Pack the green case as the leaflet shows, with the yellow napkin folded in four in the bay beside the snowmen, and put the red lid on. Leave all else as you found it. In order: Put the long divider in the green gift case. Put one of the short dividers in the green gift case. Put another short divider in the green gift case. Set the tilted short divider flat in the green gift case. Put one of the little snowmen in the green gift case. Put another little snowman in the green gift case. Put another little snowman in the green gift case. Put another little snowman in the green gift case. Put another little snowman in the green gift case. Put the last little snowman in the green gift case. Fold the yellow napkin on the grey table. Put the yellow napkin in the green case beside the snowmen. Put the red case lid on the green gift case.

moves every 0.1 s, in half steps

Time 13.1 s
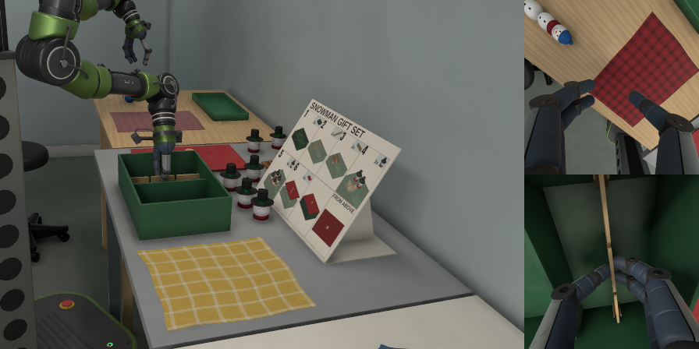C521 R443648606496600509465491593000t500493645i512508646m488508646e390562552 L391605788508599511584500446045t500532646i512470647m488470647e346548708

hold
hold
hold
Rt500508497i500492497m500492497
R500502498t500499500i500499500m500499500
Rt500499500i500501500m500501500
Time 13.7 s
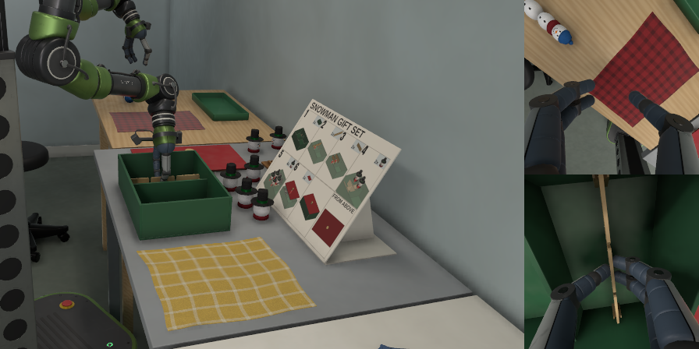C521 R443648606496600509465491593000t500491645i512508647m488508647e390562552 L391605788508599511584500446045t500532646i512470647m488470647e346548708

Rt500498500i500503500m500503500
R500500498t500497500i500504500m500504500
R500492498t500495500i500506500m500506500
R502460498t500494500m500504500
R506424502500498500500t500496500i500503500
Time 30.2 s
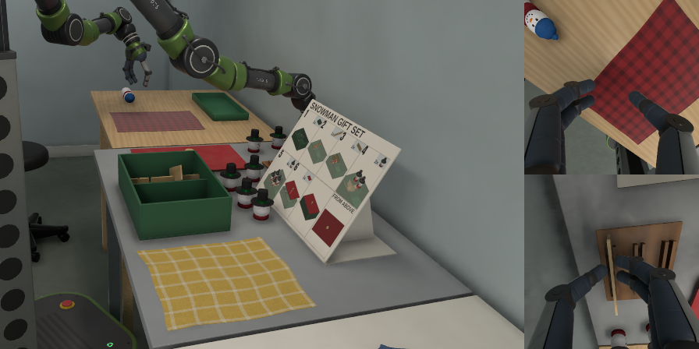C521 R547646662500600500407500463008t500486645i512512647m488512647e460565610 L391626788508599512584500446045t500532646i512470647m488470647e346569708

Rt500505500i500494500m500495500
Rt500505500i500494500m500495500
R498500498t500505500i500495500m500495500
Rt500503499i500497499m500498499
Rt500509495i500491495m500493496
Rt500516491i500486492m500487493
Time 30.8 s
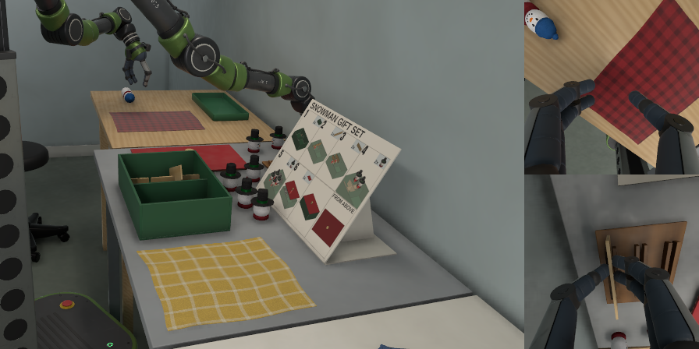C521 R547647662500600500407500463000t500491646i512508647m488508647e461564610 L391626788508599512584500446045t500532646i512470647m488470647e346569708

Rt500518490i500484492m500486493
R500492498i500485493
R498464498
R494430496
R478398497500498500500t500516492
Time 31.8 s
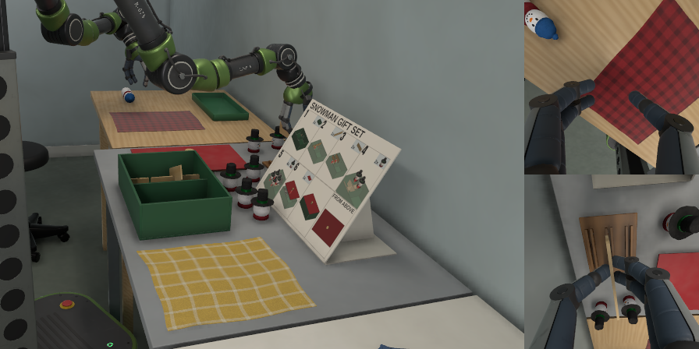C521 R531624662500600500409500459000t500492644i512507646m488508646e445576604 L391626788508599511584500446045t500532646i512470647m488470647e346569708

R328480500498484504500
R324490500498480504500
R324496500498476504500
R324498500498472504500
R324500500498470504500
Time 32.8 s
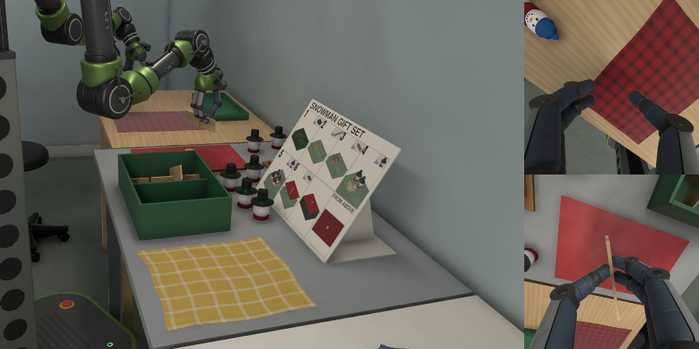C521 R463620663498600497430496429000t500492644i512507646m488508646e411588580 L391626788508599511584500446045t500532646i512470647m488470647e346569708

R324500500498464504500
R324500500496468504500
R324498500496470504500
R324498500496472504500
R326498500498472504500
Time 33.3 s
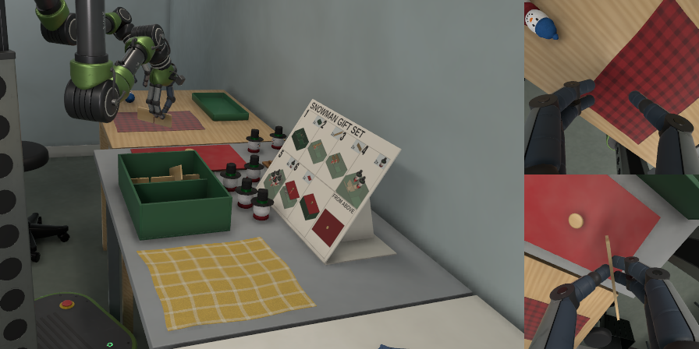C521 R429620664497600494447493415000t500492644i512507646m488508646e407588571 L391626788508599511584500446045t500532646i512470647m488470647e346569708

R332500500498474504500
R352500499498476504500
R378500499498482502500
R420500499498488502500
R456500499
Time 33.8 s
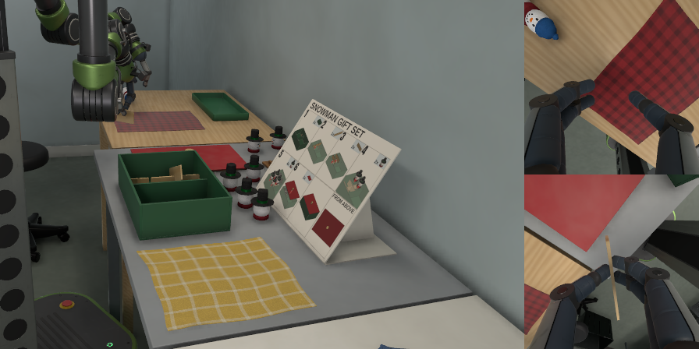C521 R402619664497600492460492409000t500492644i512507646m488508646e409588571 L391626788508599511584500446045t500532646i512470647m488470647e346569708

hold
hold
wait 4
R500500498
hold
hold
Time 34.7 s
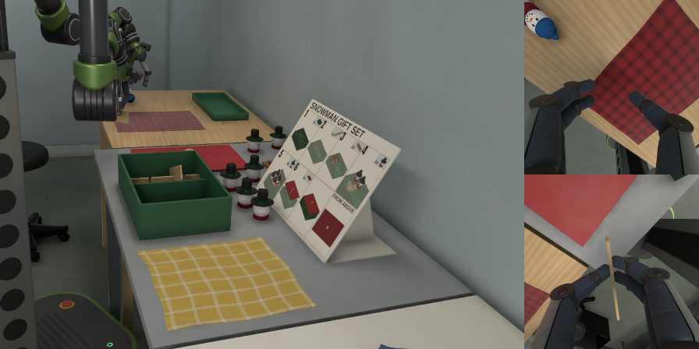C521 R400620664497600492462491408000t500492644i512507646m488508646e409588571 L391626788508599511584500446045t500532646i512470647m488470647e346569708

B499499496
B496495483
B491490465
B486486448
B483483438
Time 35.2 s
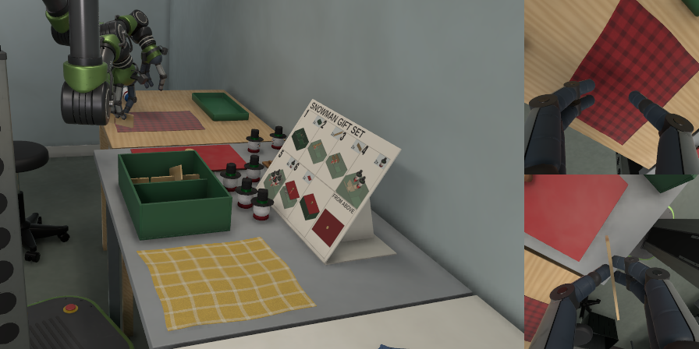C521 R407620653496600492451491413000t500492644i512507646m488508646e406588562 L412626777509599510577499437045t500532646i512470647m488470647e356569703

B483482433
B483483435
R498500502 B485485443
B489489457
Ri500484492 B494493475
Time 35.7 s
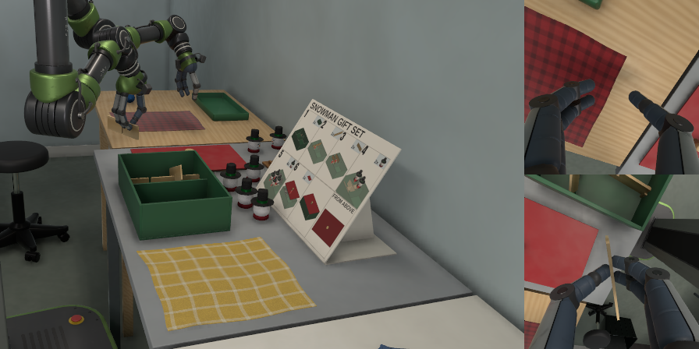C521 R416620630494600493435491424000t500492644i512507646m488508646e397588540 L445625751511599509563500423045t500532646i512470647m488470647e378569690

B499497488
B503495484
B506490468
B509483450
B511478439
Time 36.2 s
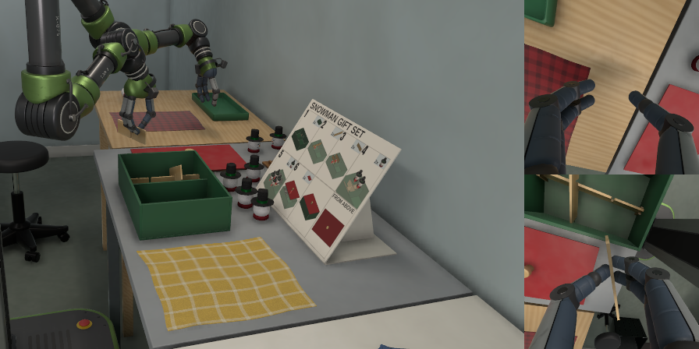C521 R425620621494600493427491432000t500492644i512507646m488508646e395588533 L468626737512599507554499416045t500532646i512470647m488470647e391569684

B511476433
B510477435
B509481443
B507486457
B504492474
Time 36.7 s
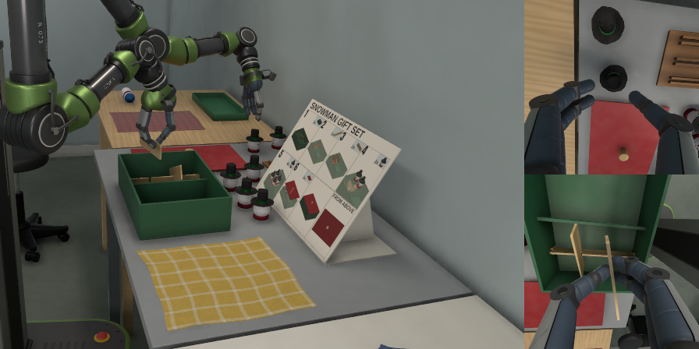C521 R440620597492600496415491448000t500492644i512507646m488508646e393588518 L505625703513599505536500407045t500532646i512470647m488470647e420569665

hold
hold
hold
hold
hold
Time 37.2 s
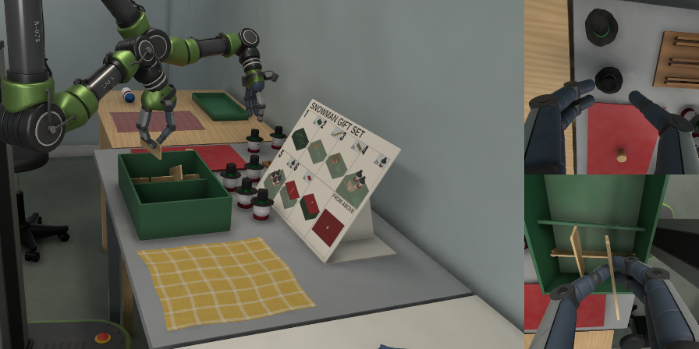C521 R439620598492600495415491449000t500492644i512507646m488508646e392588517 L505626702513599505536500407045t500532646i512470647m488470647e422569664

hold
hold
hold
hold
R496518496500502500500
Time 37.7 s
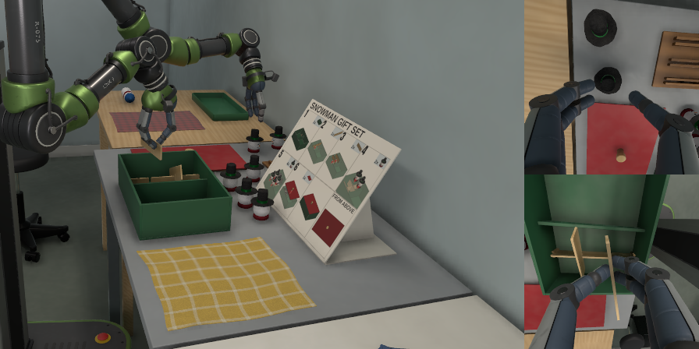C521 R440620597492600495415491449000t500492644i512507646m488508646e392588517 L505626702513599505536500407045t500532646i512470647m488470647e422569664

R496538494500504500500
R496560494
R496568494500504500500
R494564496500510500500
R494554496500520500500
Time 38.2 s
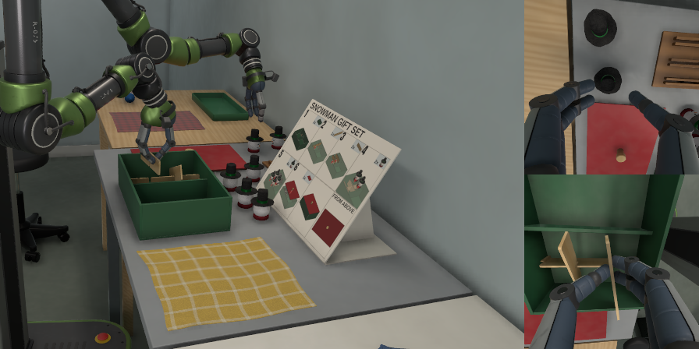C521 R439631597492600495413490452000t500492644i512507646m488508646e391588514 L505626702513599505536500407045t500532646i512470647m488470647e422569664

R492544496502528500500
R492538494502530500500
R494536494500522500500
R496534494
R498534496
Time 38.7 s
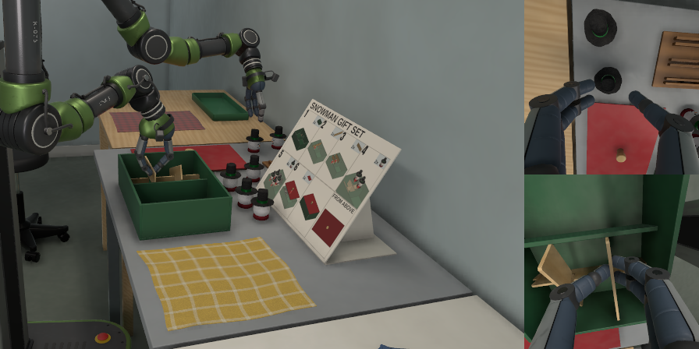C521 R438639596491600496407490466000t500492644i512507646m488508646e391587514 L505626702513599505536500407045t500532646i512470647m488470647e422569664

R498532498
R498534498
R498536498
R498538498
R498536498t500515493
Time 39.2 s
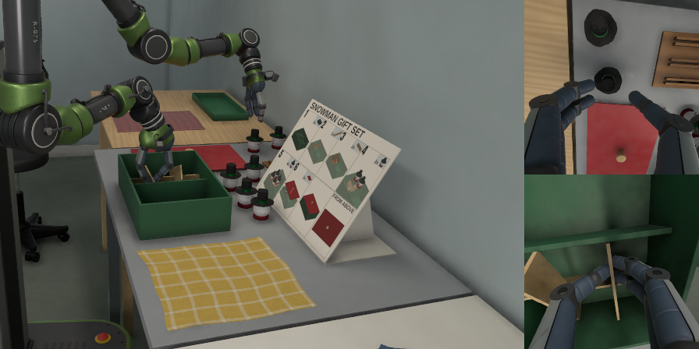C521 R438646596491600496406490466000t500492644i512507646m488508646e391587513 L505626702513599505536500407045t500532646i512470647m488470647e422569664

R500526498
R500514498
hold
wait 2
Rt500508496i500492496m500493497
R498500498t500499500i500499500m500499500
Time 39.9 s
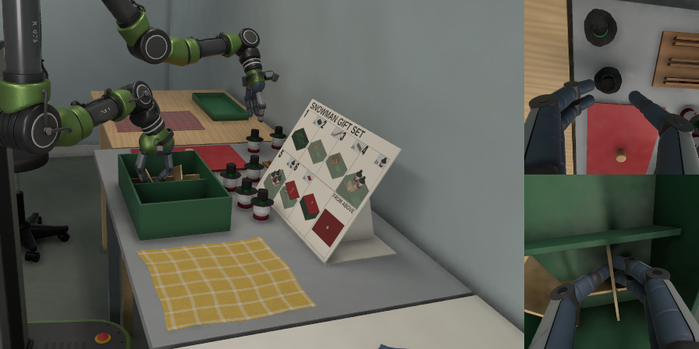C521 R438648596491600496406490466000t500492644i512507646m488508646e391587514 L505626702513599505536500407045t500532646i512470647m488470647e422569664

Rt500498500i500501500m500501500
Rt500497500i500503500m500503500
Rt500497500i500504500m500504500
R500494498t500495500i500507500m500505500
R500468498
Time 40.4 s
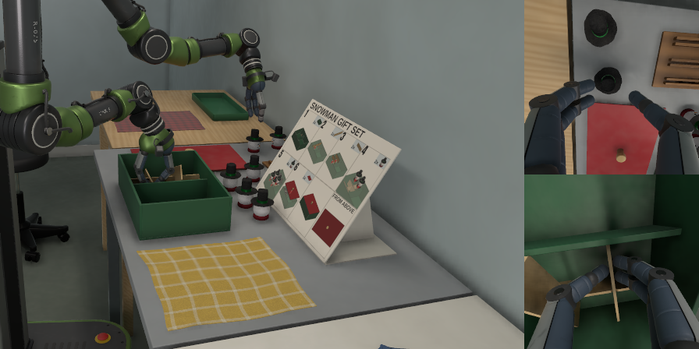C521 R438648596491600496406490466007t500487645i512511647m488512646e391588514 L505626702513599505536500407045t500532646i512470647m488470647e422569664

R500438498t500497501i500504500m500503500
R498408498
R502394502496500498500t500498500i500502500m500503500
R521404521481498491500t500498500
R542424542463498484500
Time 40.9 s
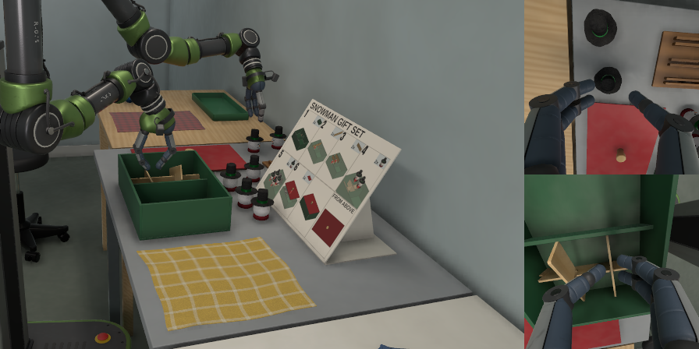C521 R439633597492600494406491466015t500483645i512516647m488516646e392588516 L505626702513599505536500407045t500532646i512470647m488470647e422569664

R562454561447496479500
R570480568438496476500
R560506559449496479500
R540524542463498484500
R521524519
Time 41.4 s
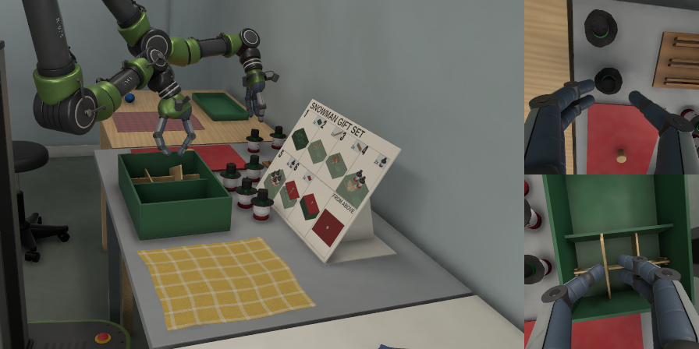C521 R451629608506592461406492467017t500482645i512516647m488516646e402585542 L506626702513599505536500407045t500532646i512470647m488470647e422569664

hold
R502506500
hold
hold
hold
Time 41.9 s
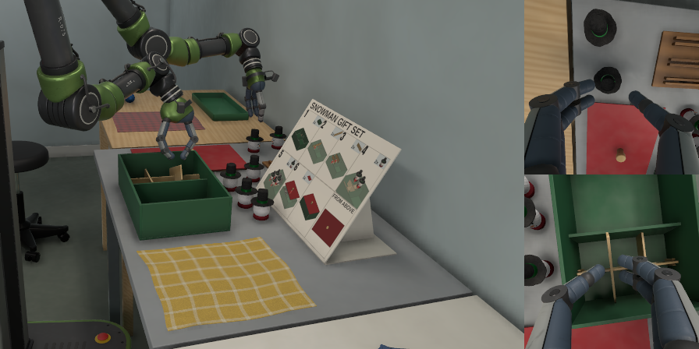C521 R452631609508590458406492467017t500482645i512516647m488516646e403584545 L505626702513599505536500407045t500532646i512470647m488470647e422569664

R501518490
R503536482502500502500t500504500i500496500m500497500
R505548476i500495500m500496500
R505544476t500504500i500495500m500496500
R503530482502500500500t500504500i500495500m500496500
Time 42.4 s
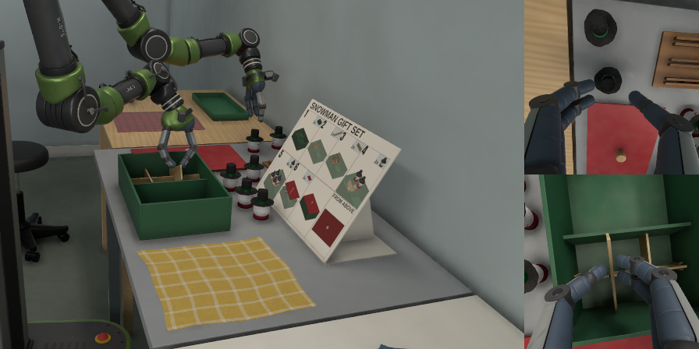C521 R453637606507591458406492467010t500486645i512513647m488513646e402585542 L505626702513599505536500407045t500532646i512470647m488470647e422569664

R501516490t500504500i500495500m500496500
Rt500504500i500495500m500496500
Rt500505500i500495500m500495500
Rt500505500i500499500m500495500
Rt500499500m500495500
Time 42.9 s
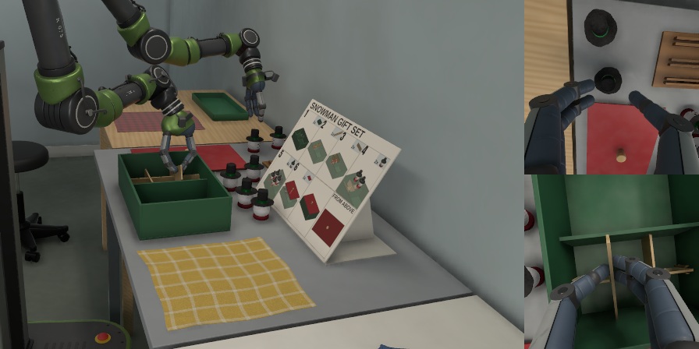C521 R453639605507591459406492467001t500490646i512508648m488509647e402585541 L505626702513599505536500407045t500532646i512470647m488470647e422569664

Rt500504498i500495498m500497499
Rt500511494i500489495m500492496
Rt500519490i500485493m500488493
Rt500519490i500485493m500487493
R500492494506500502500
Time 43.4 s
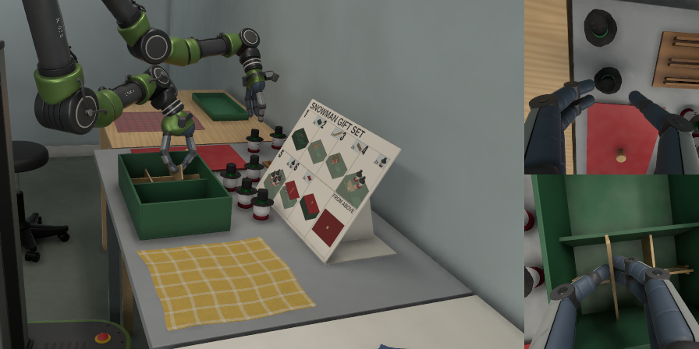C521 R454639605507591459406492467000t500492644i512507647m488507646e402585541 L505626702513599505536500407045t500532646i512470647m488470647e422569664

R501478490518500507500i500485493
R505466486535500514500
R505460482551500519500t500517492
R505462484555500521500
R503468486549500519500
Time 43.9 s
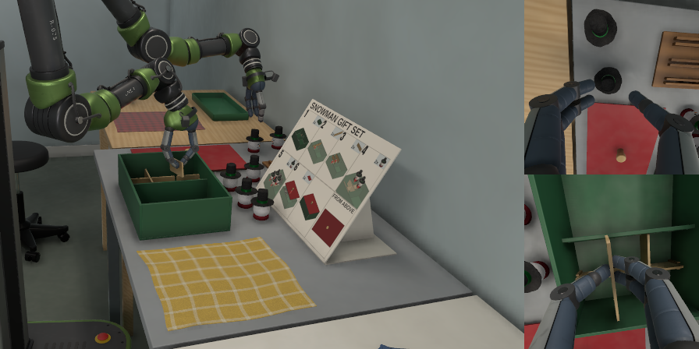C521 R454634603498598480407492465000t500492645i512507647m488508646e399587531 L505626702513599505536500407045t500532646i512470647m488470647e422569664

R502476492537500514500
hold
hold
R498498498
hold
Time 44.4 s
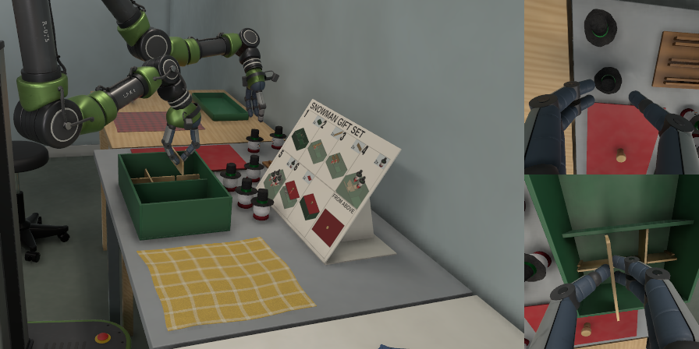C521 R454631603492600496407492464000t500492645i512507647m488508646e397588526 L505626702513599505536500407045t500532646i512470647m488470647e422569664

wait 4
R498500496
hold
hold
Rm500486493
hold
hold
R500504500500502504500
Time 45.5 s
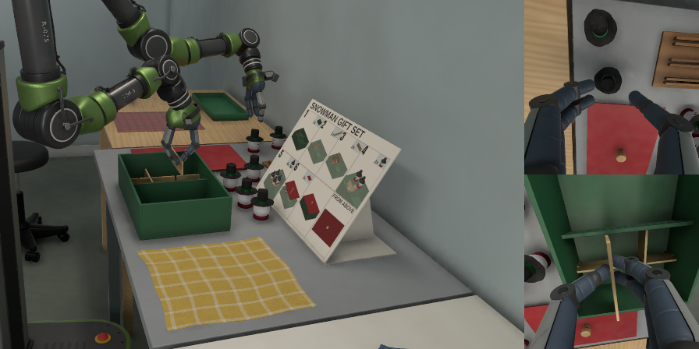C521 R454632603492600496407492464000t500492645i512507647m488507646e397588526 L505626702513599505536500407045t500532646i512470647m488470647e422569664

R500510500500504506500
R500518500
R498522498
R498524498
R498526498
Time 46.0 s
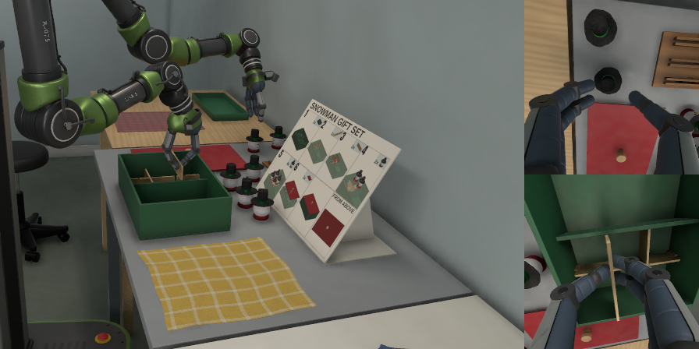C521 R454636603490599496407489466000t500492645i512507647m488507646e398588526 L505626702513599505536500407045t500532646i512470647m488470647e422569664

R498528498
R498530498
R498532498
R498532498
R498534498
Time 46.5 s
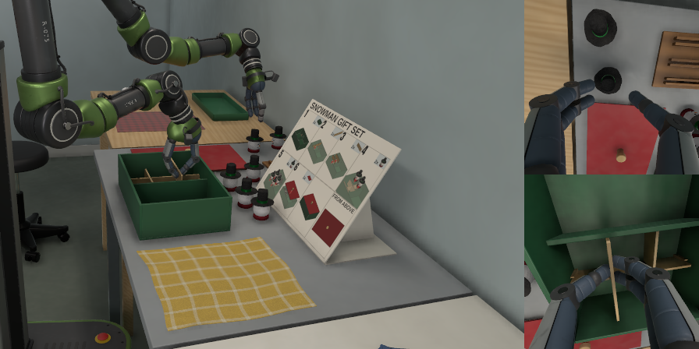C521 R454642603490599496407489466000t500492645i512507647m488507646e397588526 L505626702513599505536500407045t500532646i512470647m488470647e422569664

R498536498
R500536498
R500534496
R500524496
R498514498
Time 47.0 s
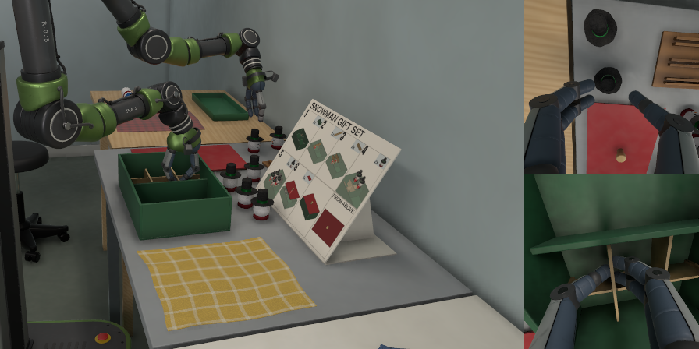C521 R454648603490599496407489465000t500492645i512507647m488507646e397588526 L505626702513599505536500407045t500532646i512470647m488470647e422569664

hold
hold
hold
R498500498t500508497i500492497m500493497
Rt500500501i500499500m500499500
Rt500498500i500501500m500501500
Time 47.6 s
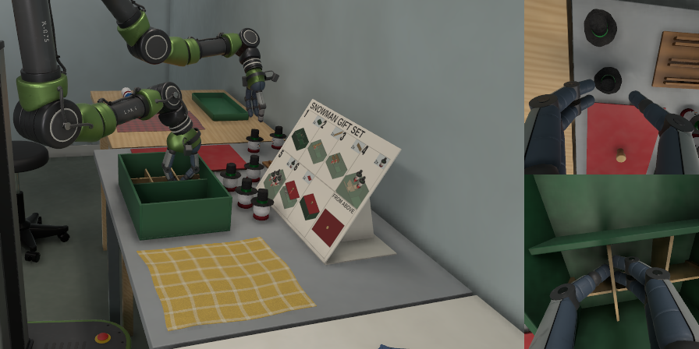C521 R454648603490599496407489465000t500491646i512508647m488508646e397588526 L505626702513599505536500407045t500532646i512470647m488470647e422569664

R498500498t500497500i500503500m500503500
Rt500497499i500504500m500504500
R498492498t500495500i500507500m500506500
R500460498500504500500
R500422500500510498500m500503500
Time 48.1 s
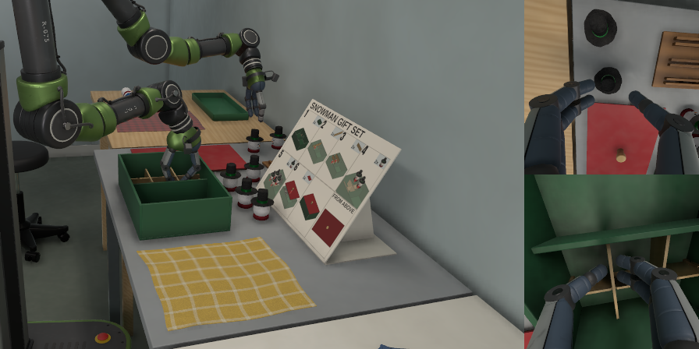C521 R454646603490599496406489466012t500485645i512514647m488514646e397588526 L505626702513599505536500407045t500532646i512470647m488470647e422569664

R508396504502532496500
R514390505502558494500
R518408507508578492500
R520430507513590487500i500499499
R520450507521592483500
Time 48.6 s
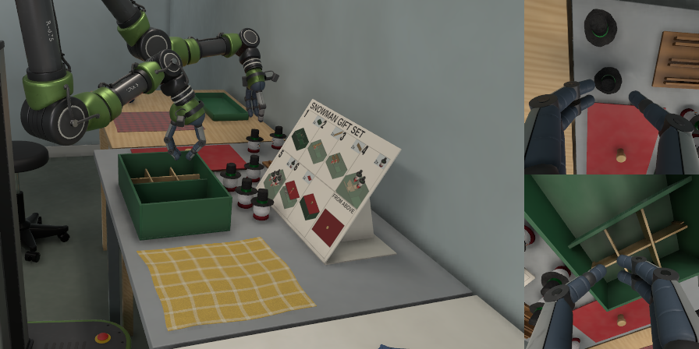C521 R458628604495600504400495508013t500484645i512515647m488515646e399587530 L505626702513599505536500407045t500532646i512470647m488470647e422569664

R520464507525592481500t500495500i500504500m500504500
R520472507531590480500t500487500i500513500m500513500
R520478507533590482500t500485500i500515500m500515500
R520484507535588486500i500512500
R520486507537588490500t500494500
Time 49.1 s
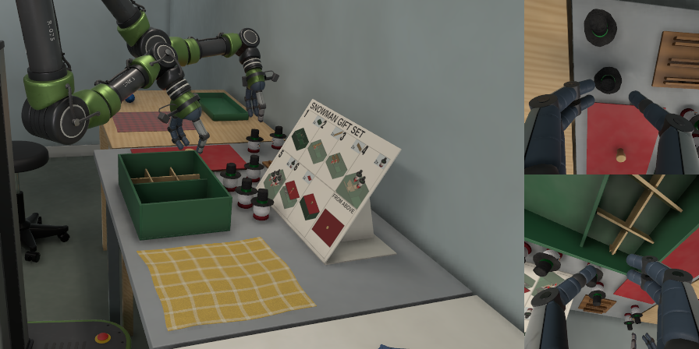C521 R462623607515596522423497563042t500470645i512529647m488529647e400587531 L505626702513599505536500407045t500532646i512470647m488470647e422569664

R522490507542588494500m500503500
R522492507544590497500
R522494507546588501500
R520494507548586505500
R520496507549582509500
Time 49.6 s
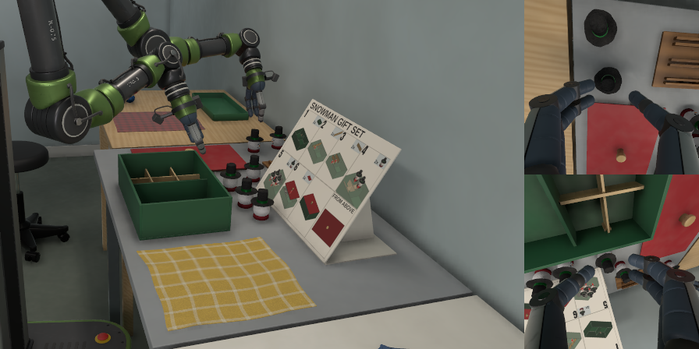C521 R467622609533587536470473592044t500469645i512530647m488530647e400587532 L505626702513599505536500407045t500532646i512470647m488470647e422569664

R520496507549580515500
R520498507547574517500
R520498507545566519500
R514500503533548514500
hold
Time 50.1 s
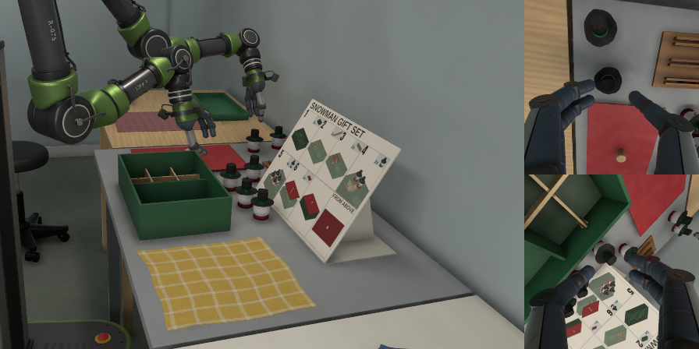C521 R471621611543579543515447583044t500469645i512530647m488530647e402587532 L505626702513599505536500407045t500532646i512470647m488470647e422569664

hold
hold
hold
hold
R504498502513516509500
R510498503523530517500
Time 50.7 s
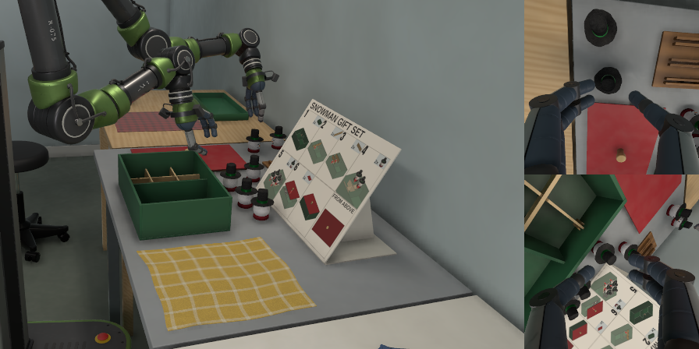C521 R472621611543579544522443579044t500469645i512530647m488530647e402587532 L505626702513599505536500407045t500532646i512470647m488470647e422569664

R516498505529544524500
R516498505530546528500
R516498505530546530500
R514498505530544532500
R516498505528544534500
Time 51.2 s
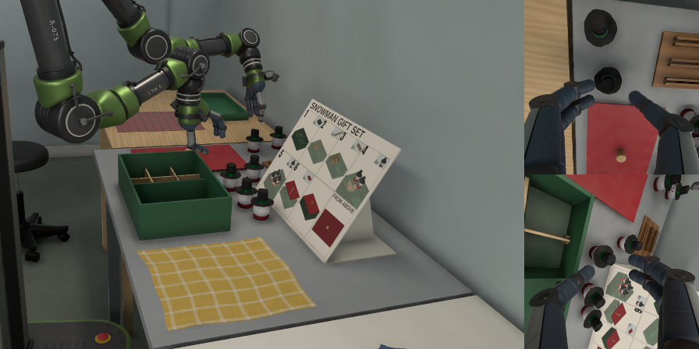C521 R475621613542578547555437555044t500469645i512530647m488530647e405586533 L505626702513599505536500407045t500532646i512470647m488470647e422569664

R516498505526544537500
R518498507524546541500
R518498507525548543500
R520498507523552549500
R520498507521554553500
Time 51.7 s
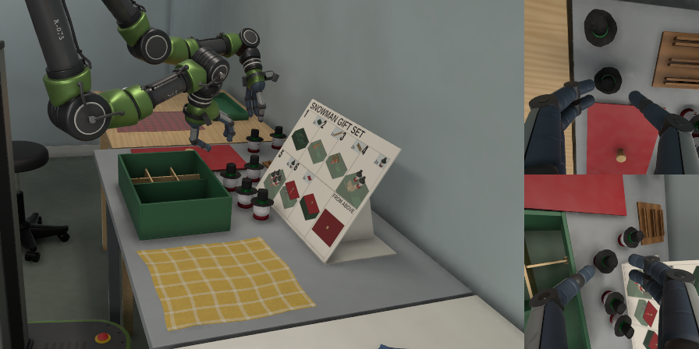C521 R479621614535581547584451522044t500469645i512530647m488530647e410585535 L505626702513599505536500407045t500532646i512470647m488470647e422569664

R523498509517558559500
R523498509516560563500
R525498509512564565500
R525498509510568564500
R525498509508570564500
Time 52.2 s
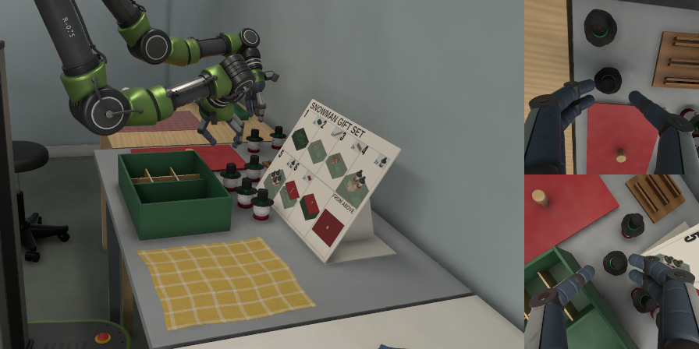C521 R484622616518588544597490479044t500469645i512530647m488530647e419583539 L506626702513599505536500407045t500532646i512470647m488470647e422569664

R523502509504572562500
R523504509494570560500
R521506509483564559500
R519510509475560558500
R517516509471554554500
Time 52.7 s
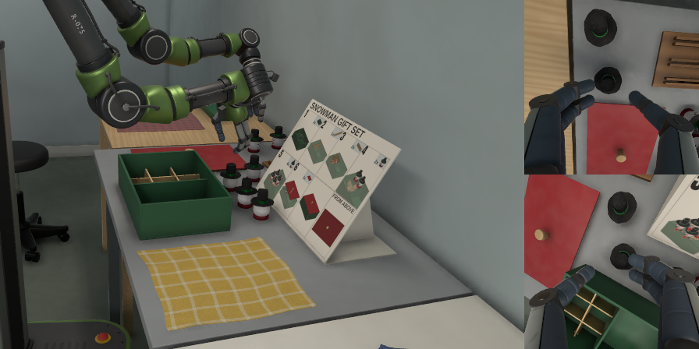C521 R488623618498595532575522438044t500469645i512530647m488530647e428579542 L505626702513599505536500407045t500532646i512470647m488470647e422569664

R512522507470546544500
R508526504476534533500
R504520502483522521500
hold
hold
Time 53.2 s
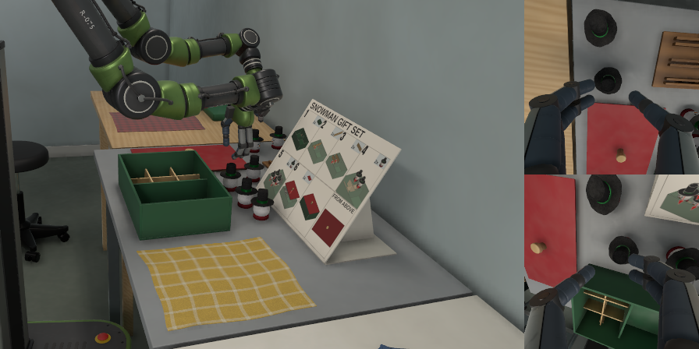C521 R489627619485597521557526422044t500469645i512530647m488530647e434575547 L505626702513599505536500407045t500532646i512470647m488470647e422569664

hold
hold
R500532496
R502564496t500504500i500496500m500496500
R502582496t500512500i500488500m500488500
R502574496t500512500
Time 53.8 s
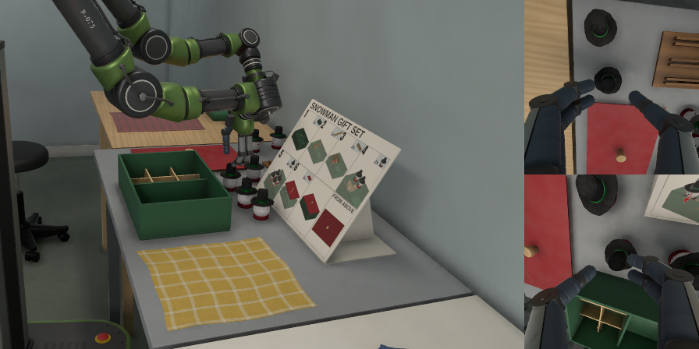C521 R489635619485597521556526422037t500472645i512527647m488527647e435574547 L505626702513599505536500407045t500532646i512470647m488470647e422569664

R500550496t500512500i500488500m500488500
R498526496t500502499i500498499m500498499
Rt500504498i500498499m500497499
Rt500507497i500497498m500496498
Rt500508497i500496499
